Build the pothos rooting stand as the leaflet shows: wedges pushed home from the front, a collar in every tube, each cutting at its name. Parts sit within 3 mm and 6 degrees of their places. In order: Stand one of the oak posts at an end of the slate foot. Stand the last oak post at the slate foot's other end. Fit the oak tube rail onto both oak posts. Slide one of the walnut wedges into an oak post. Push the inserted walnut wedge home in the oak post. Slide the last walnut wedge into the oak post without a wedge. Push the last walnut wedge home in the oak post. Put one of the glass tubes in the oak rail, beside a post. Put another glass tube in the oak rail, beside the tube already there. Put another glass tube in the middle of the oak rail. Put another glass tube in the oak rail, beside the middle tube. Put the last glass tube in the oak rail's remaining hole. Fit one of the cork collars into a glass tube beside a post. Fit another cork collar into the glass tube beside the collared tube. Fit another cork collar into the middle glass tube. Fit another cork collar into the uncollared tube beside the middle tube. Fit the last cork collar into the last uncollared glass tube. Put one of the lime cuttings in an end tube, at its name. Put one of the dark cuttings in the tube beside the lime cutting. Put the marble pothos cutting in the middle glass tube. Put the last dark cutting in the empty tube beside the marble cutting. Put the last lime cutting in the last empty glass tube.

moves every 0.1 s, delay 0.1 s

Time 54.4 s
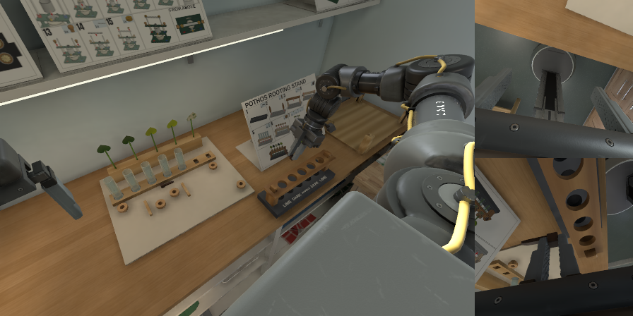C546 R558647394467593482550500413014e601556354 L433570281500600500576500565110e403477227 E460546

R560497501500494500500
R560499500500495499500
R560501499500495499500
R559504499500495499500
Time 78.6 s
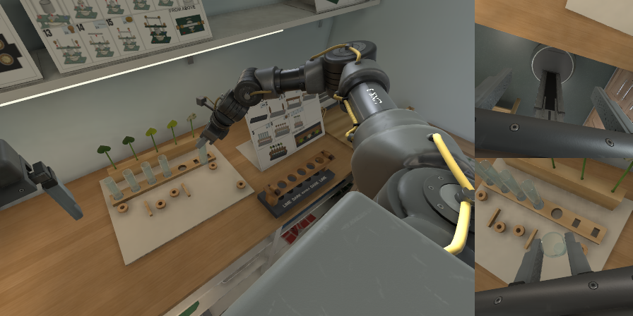C546 R472633397444581515526500597031e567554369 L433571281500600500576500565110e403478227 E460546

R554486480500494500500
R553487480500494500500
R554487479499494500500
R553485479499495500500
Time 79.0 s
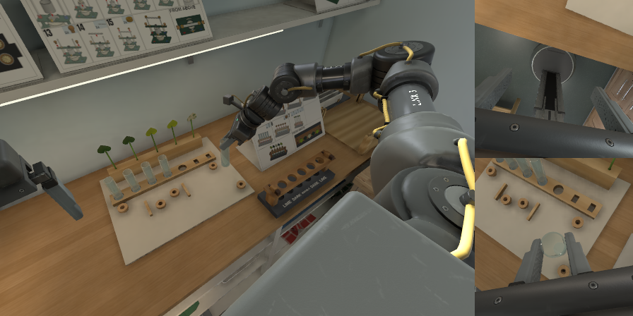C546 R493628389442581511518500598031e589553362 L433571281500600500576500565110e403478227 E460546

R553485479499495500500
R552487479500495500500
R554491479500495500500
R554496479500496500500
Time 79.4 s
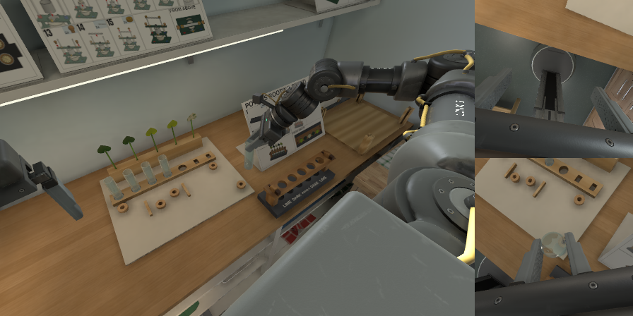C546 R514623381442581508512499599031e609553349 L433571281500600500576500565110e403478228 E460546

R554501479499496500500e539510460
R552509481499496500500e535512461
R545517484499497500500e527512466
R531523488
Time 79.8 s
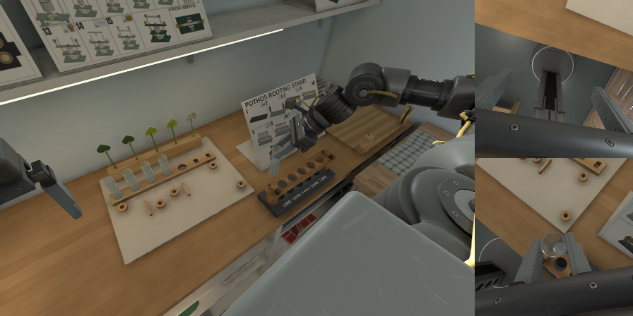C546 R534625374441581504507500600031e623556334 L433570281500600500576500565110e403477227 E460546

R517524494500499499500
R507517498
hold
hold
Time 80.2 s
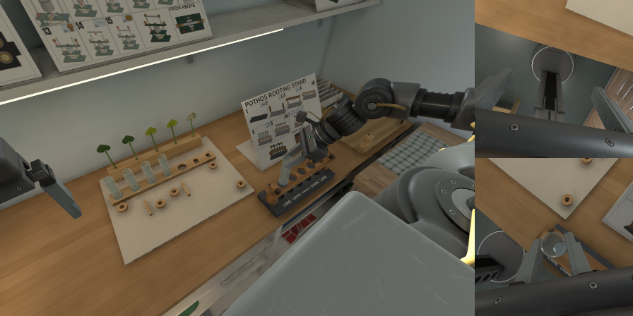C546 R539632372442581504506500600031e625557331 L433570281500600500576500565110e403477227 E460546

hold
hold
R499502499
R499505499501500501500
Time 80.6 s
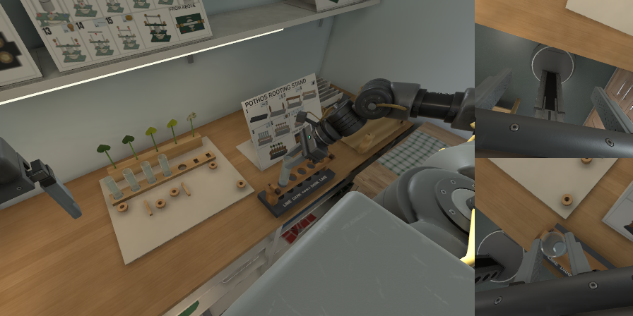C546 R539632373442581504507500600031e625557331 L433570281500600500576500565110e403477227 E460546

R499508500
R500512500
R500520499
R500527499
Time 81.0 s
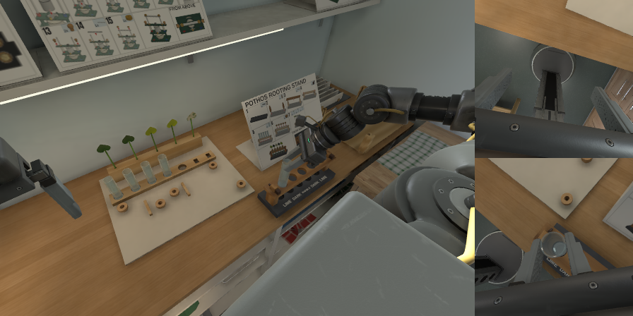C546 R538638372441581504506499600031e624557332 L433570281500600500576500565110e403477227 E460546

R500531500
R501530500
R501526500
R500520500
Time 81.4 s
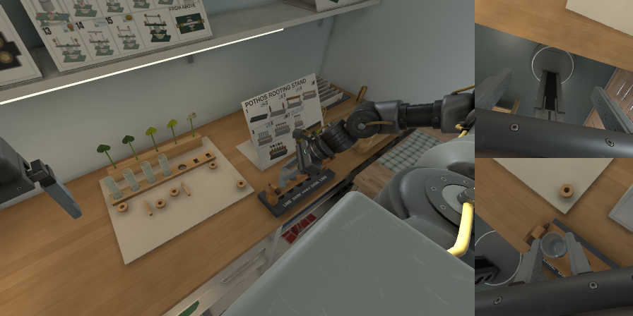C546 R539649372441581504506499600031e621557336 L433570281500600500576500565110e403477227 E460546

R500514500
R500510499
R500506499
hold
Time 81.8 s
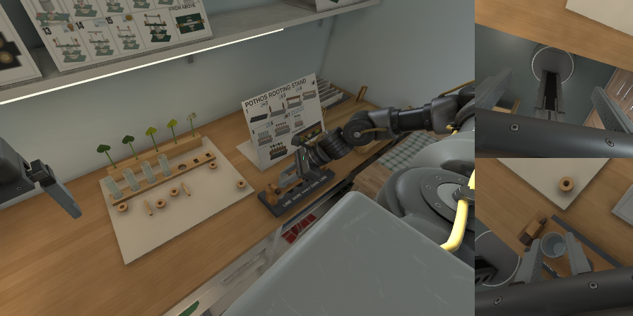C546 R539653372441581504506499600031e619557339 L433570281500600500576500565110e403477227 E460546

hold
hold
R500504500
R500508500
R500509500
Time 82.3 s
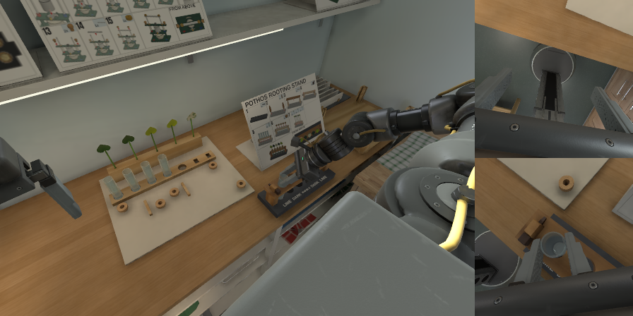C546 R538655373441581504506499600031e618558340 L433570281500600500576500565110e403477227 E460546

R500507500
R500504500
R500501500500500500513
R500501500
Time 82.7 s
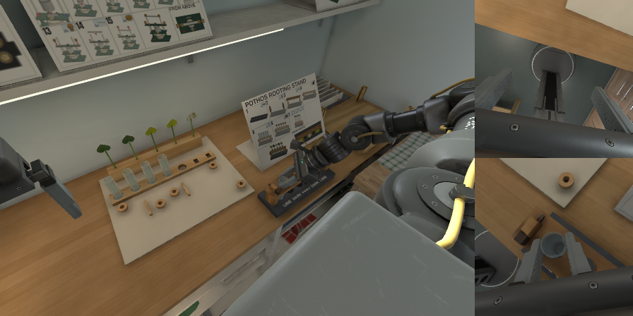C546 R539657373441581504506499600033e617558341 L433570281500600500576500565110e403477227 E460546

hold
hold
R500498500
R504489499
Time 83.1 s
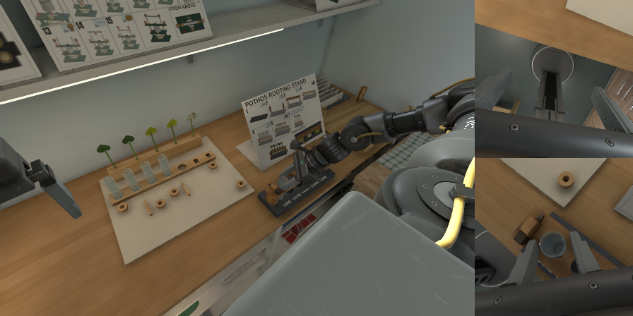C546 R539657372441581504506499600044e617558341 L433570281500600500576500565110e403477227 E460546

R508479499
R506476499
R499476501500501500503
R484475505500502500500
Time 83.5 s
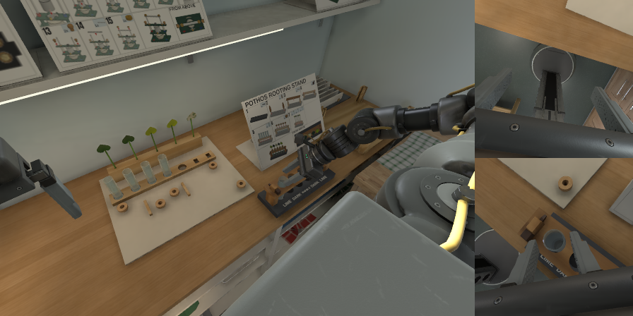C546 R540647373441581505508499600045e621557336 L433570281500600500576500565110e403477227 E460546

R469473508500503500500
R456474511500504500500
R449477512499505500500
R445482512499505500500
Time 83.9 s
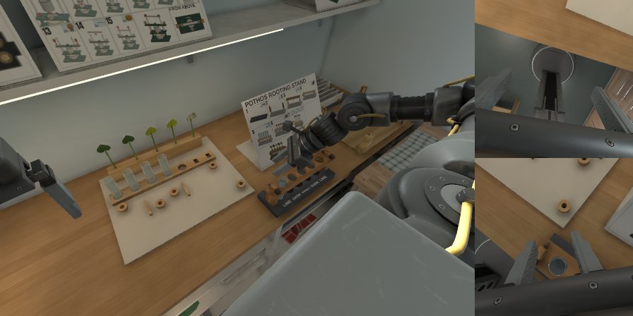C546 R525638376442581508512500599047e616556343 L433570281500600500576500565110e403477227 E460546

R444488513500505501500
R444495513500505500500
R445500513500505500500
R444502512500504500500
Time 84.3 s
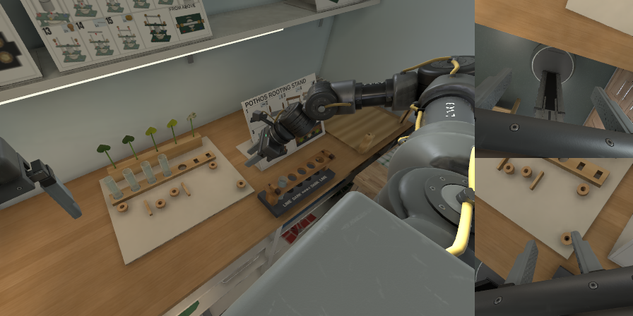C546 R500636382442581511520500598047e598555356 L433570281500600500576500565110e403477227 E460546

R444504512501504500500
R443503512501504500500
R443502513500504500500
R444501513500504500500e444501518
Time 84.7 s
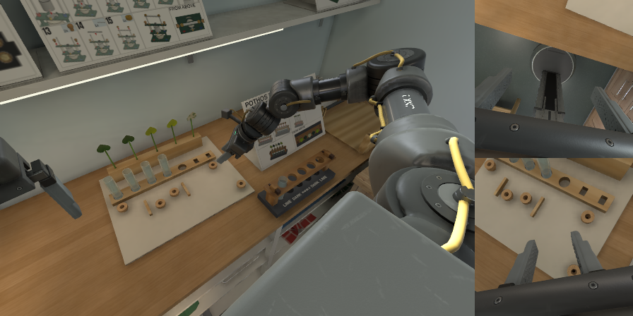C546 R480637386443581514524500597047e577557366 L433570281500600500576500565110e403477227 E460546

R444500513500504500500e442498515
R444500513501504500500e442500511 Le500500500
R444501514501503500500
R445503513500503500500
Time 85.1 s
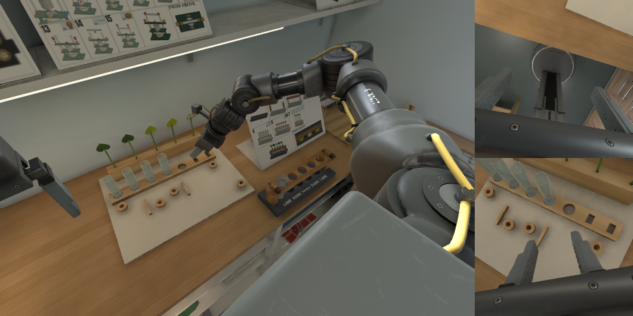C546 R458637391444581517529500596047e554557371 L433569281500600500576500565110e403477227 E460546

R446508512500503500500
R447513512500503500500
R450518512
R462522509501502500500
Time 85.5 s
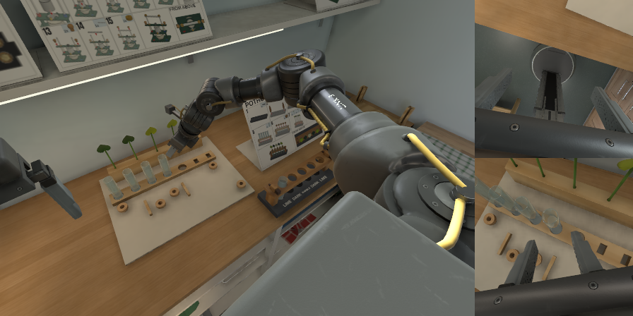C546 R437642396444581518532501595047e532562370 L433570281500600500576500565110e403477227 E460546

R475522507501501500500
R489515504
hold
hold
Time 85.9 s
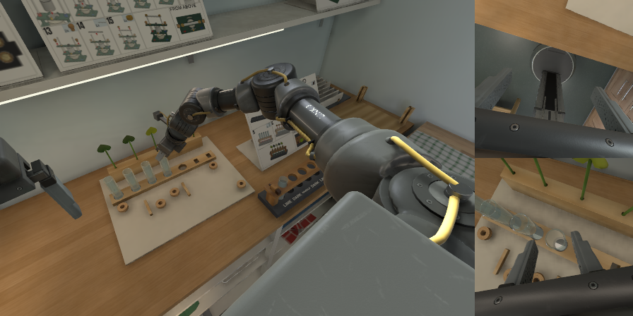C546 R430648398445581519533500594047e523566367 L433570281500600500576500565110e403477227 E460546

hold
hold
R498507501
R495515502
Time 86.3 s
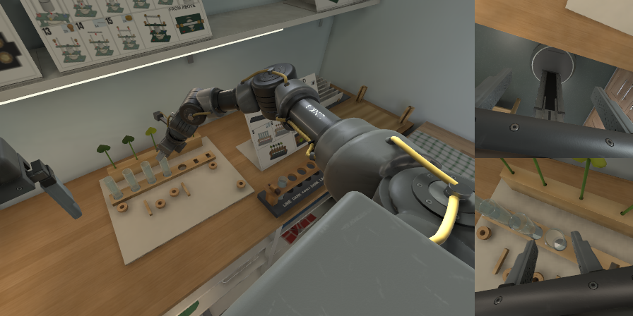C546 R430649398445581519533500594047e523567367 L433570281500600500576500565110e403477227 E460546

R494519502
R494517502
R496512502
R497507501
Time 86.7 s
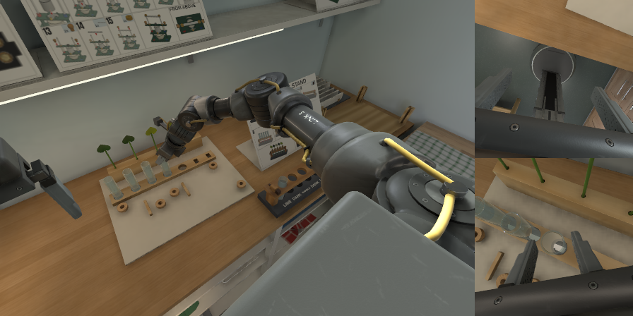C546 R427656399445581519533500594047e519572365 L433570281500600500576500565110e403477227 E460546

hold
hold
hold
R500500500500500500475
hold
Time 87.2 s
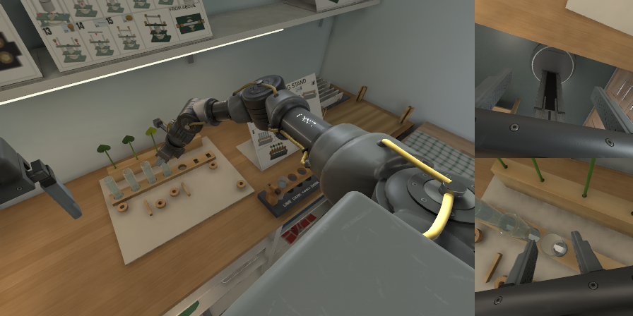C546 R427656399445581519533500594047e518572365 L433570281500600500576500565110e403477227 E460546

hold
hold
hold
hold
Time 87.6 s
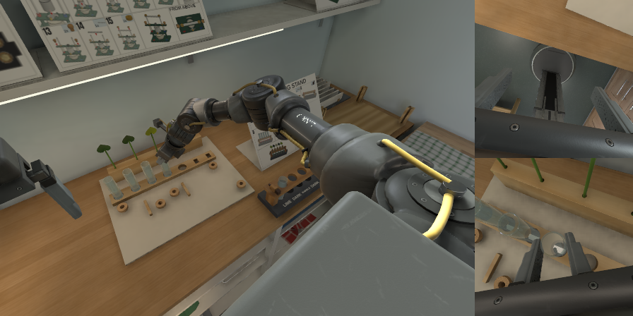C546 R427656399445581519533500594031e518572365 L433570281500600500576500565110e403477227 E460546

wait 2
R500488500
R502476499
R511467498
R523468495
R538469494500499500500
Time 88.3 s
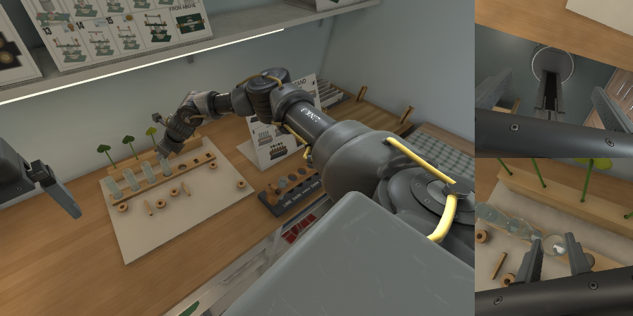C546 R430648398445581520533500594031e526565368 L434570281500600500576500565110e403477227 E460546

R548471493500498500500e553475511
R555474492500497500500
R557478490499497500500
R557482489499496500500
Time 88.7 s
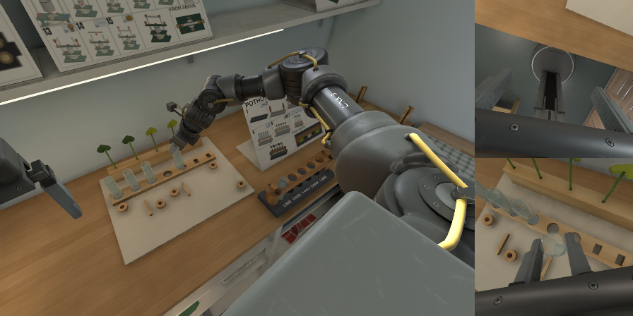C546 R449637396444581519531499595031e548557371 L433570281500600500576500565110e403477227 E460546

R557483489499496500500
R558485490500496500500
R559487489500496500500
R560488489499496500500
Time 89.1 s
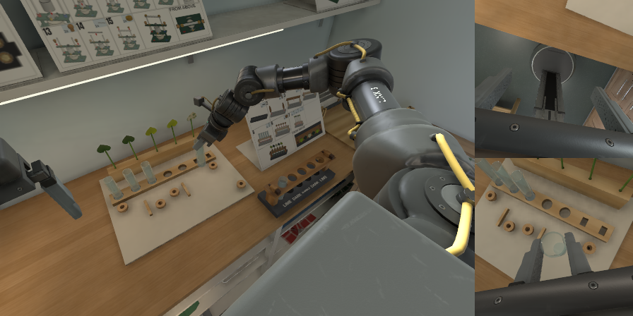C546 R471630392443581516526499597031e572553368 L433570281500600500576500565110e403477227 E460546

R560489489499495500500
R559488490499495500500
R558487490500495500500
R558488490500494499500
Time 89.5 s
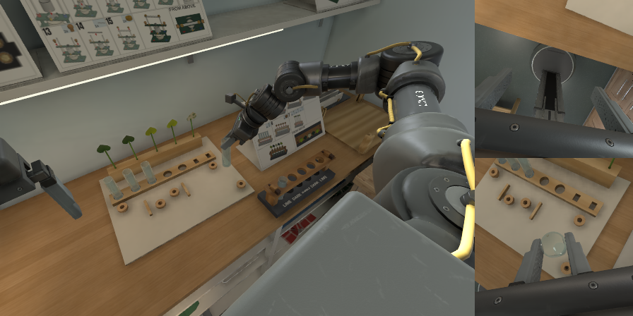C546 R495625388442581512520500598031e594552359 L433570281500600500576500565110e403477227 E460546

R559489491500494499500
R560492491499495500500
R561494491499495500500
R561499490500495500500
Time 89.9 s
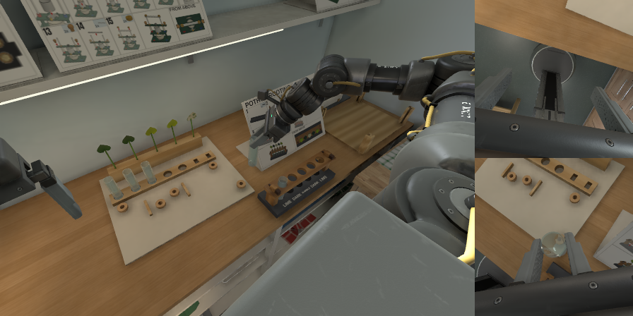C546 R518621385442581508513500599031e613553345 L433570281500600500576500565110e403477227 E460546

R561503490500496500500
R557511491500497500500e529509465
R550517492499497500500e521510471
R534524494
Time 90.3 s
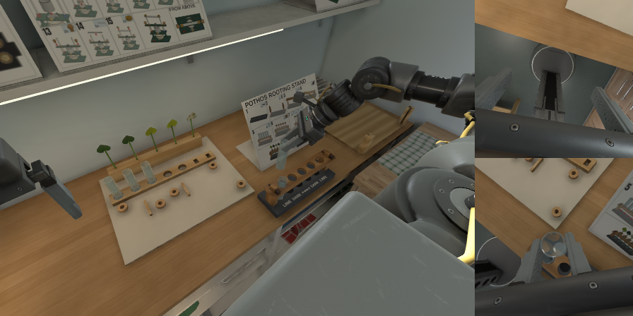C546 R541623381441581505508500600031e625557331 L433570281500600500576500565110e403477227 E460546

R519526497500499499500
R507518499
R502507500
hold
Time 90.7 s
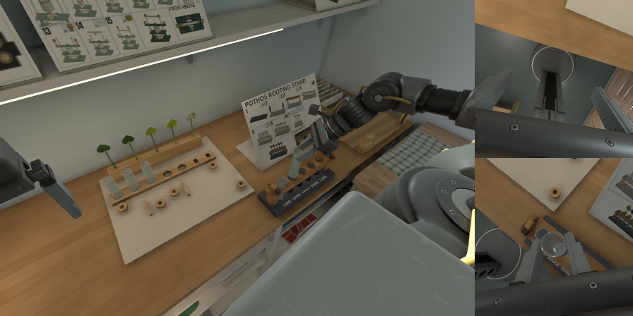C546 R549631380442581504507500600031e626557329 L433570281500600500576500565110e403477227 E460546

hold
hold
R500502499
R500505499
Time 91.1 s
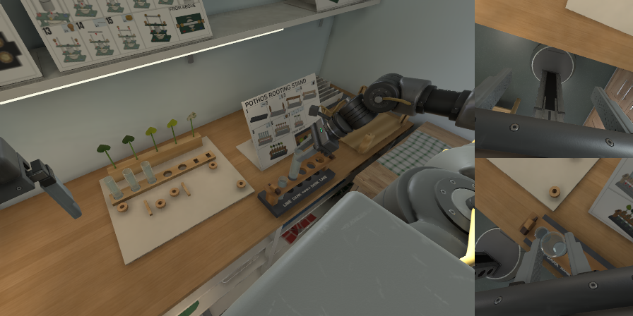C546 R549631380442581504507500600031e626557330 L433570281500600500576500565110e403477227 E460546

R500508499
R500511500
R500519500
R500527500
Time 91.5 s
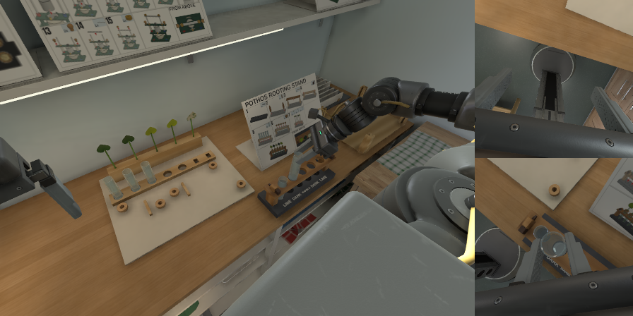C546 R549635380442581504506500600031e625557331 L433570281500600500576500565110e403477227 E460546

R500532500
R500531500
R500526500501500500500
R500519499
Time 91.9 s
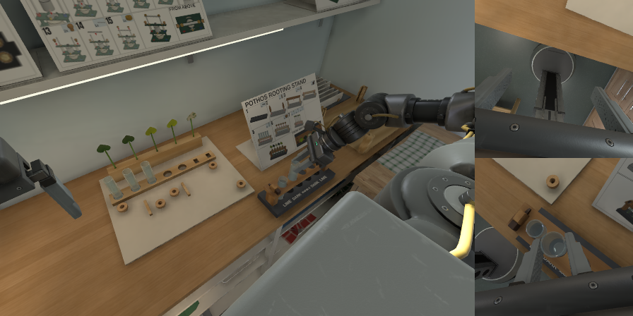C546 R549649380442581504506500600031e622557335 L433570281500600500576500565110e403477227 E460546

R501514499
R501510499
R500505499
hold
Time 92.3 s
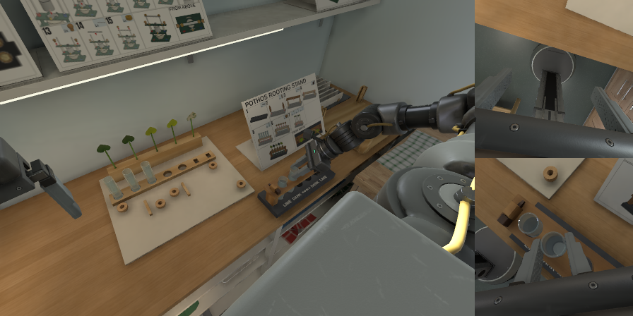C546 R549653380442581504506499600031e620557337 L433570281500600500576500565110e403477227 E460546

hold
hold
R499504500
R499508500
R500510500
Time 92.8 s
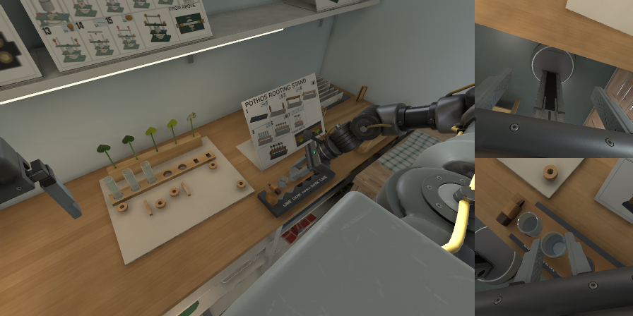C546 R549654380442581504506499600031e620557338 L433570281500600500576500565110e403477227 E460546

R500507501
R500504500
R499501500500500500513
hold
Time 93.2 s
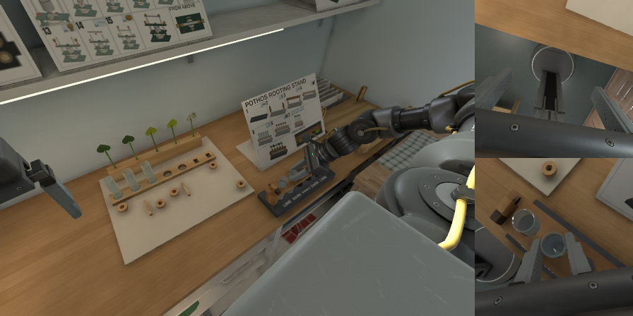C546 R549657380442581504506499600031e619558339 L433570281500600500576500565110e403477227 E460546

hold
hold
R501498500
R505489499
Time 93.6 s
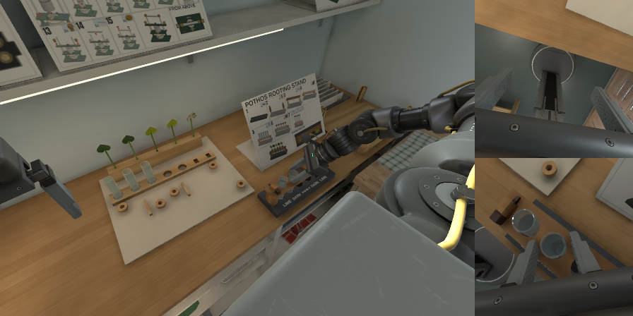C546 R549657380442581504506499600044e619558339 L433570281500600500576500565110e403477227 E460546

R509479498
R505474499500501500500
R496474500500501500503
R477474501500502500500
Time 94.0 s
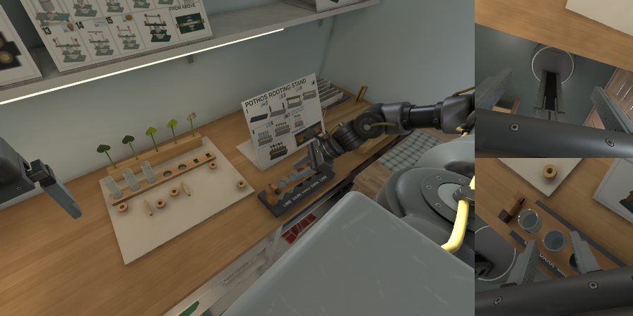C546 R551649380442581505507499600044e623557334 L433570281500600500576500565110e403477227 E460546

R461474502500503500500
R449475503500504500500
R444478503500505500500
R441482502500505501500
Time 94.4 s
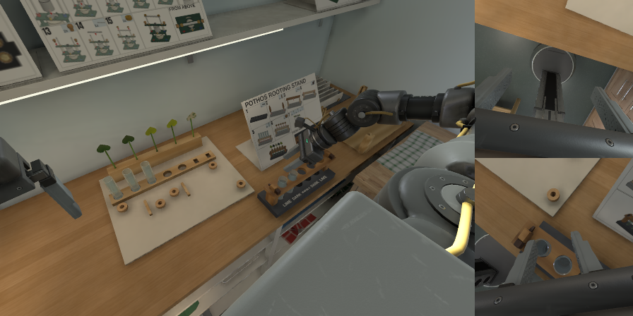C546 R535639380442581508512499599047e618556340 L433570281500600500576500565110e403477227 E460546

R440487502500504501500
R440492503500504501500
R439496503500504500500
R438500503500504500500
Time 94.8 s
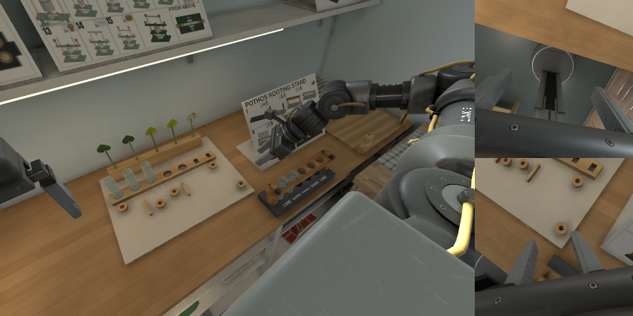C546 R508634381442581511519500598047e603555353 L433570281500600500576500565110e403477227 E460546

R439503504500504500500
R439505504500503500500
R439504504500503500500e442501526
R439503505e441500522
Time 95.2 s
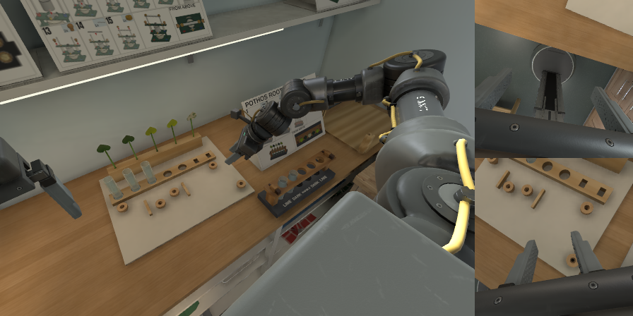C546 R487636383443581513523500597047e581556365 L433570281500600500576500565110e403477227 E460546

R440502506500502500500e441499518
R439501505500502500500
R439500505500503500500
R439500505501503500500
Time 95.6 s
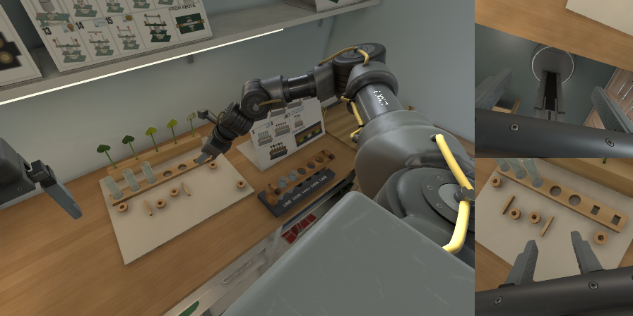C546 R463636385443581515525500597047e557556371 L433569281500600500576500565110e403477227 E460546

R440502505501503500500
R440504504500503500500
R440507504500503500500
R442512505500503500500
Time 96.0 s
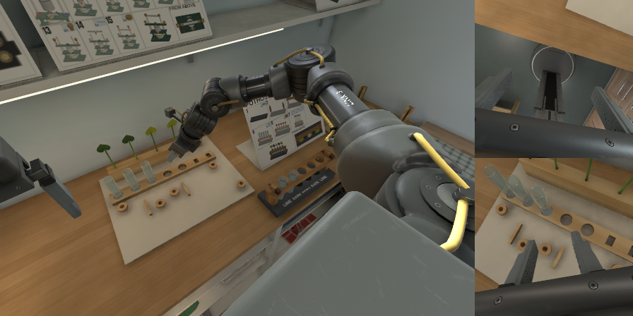C546 R438638386444581517529501596047e532559370 L433569281500600500576500565110e403477227 E460546

R446518505501503500500
R459523505501503500500
R472524504
R488517504
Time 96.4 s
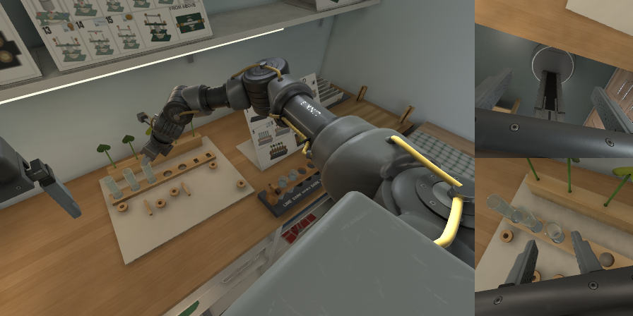C546 R419645388445581519533500594047e513566364 L434569281500600500576500565110e404477227 E460546

hold
hold
hold
R500500500
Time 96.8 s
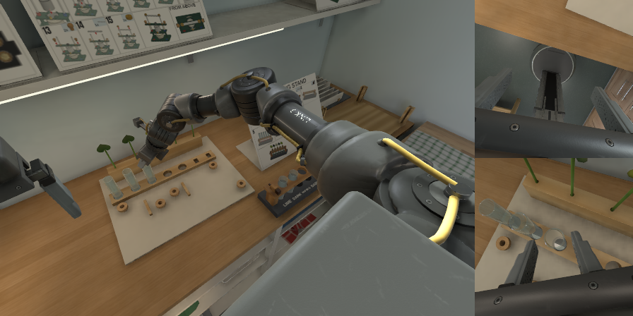C546 R417648389445581519533500594047e512567363 L433569281500600500576500565110e403477227 E460546

R498504500
R495511501
R494516502
R493518503
